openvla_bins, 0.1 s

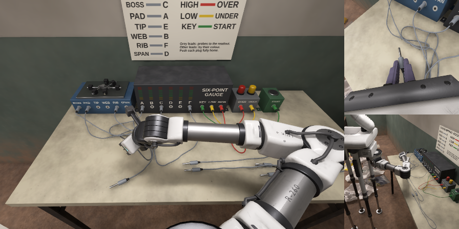R -158 98 597, -53 27 80, 58 -57 58, 12. Base. Head 20 44. Camera 1357, 0 -72 -69

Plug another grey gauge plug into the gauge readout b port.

133 122 134 127 138 138 0 128 128 128 128 128
